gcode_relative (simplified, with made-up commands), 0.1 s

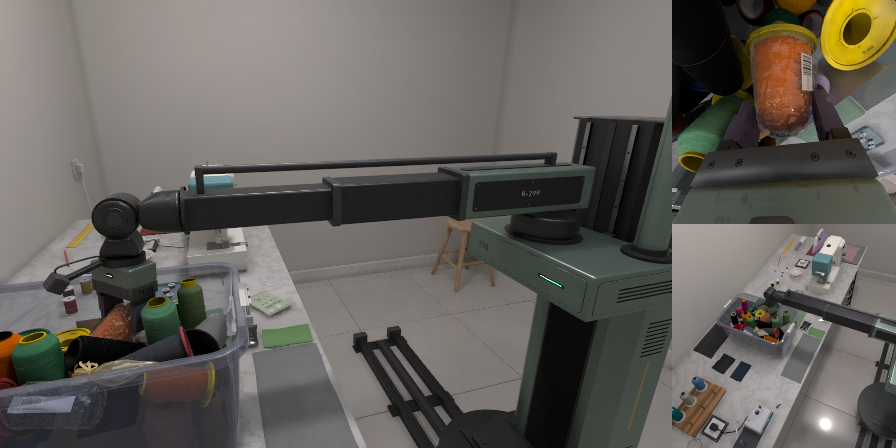R 931 -9 157, 7 6 -100, 75 -66 2, 64. Base. Camera 758 663 520, -28 -91 -31, -96 30 0

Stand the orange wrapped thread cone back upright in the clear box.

G91 G1 X-0.2 Y-0.1 Z2.3
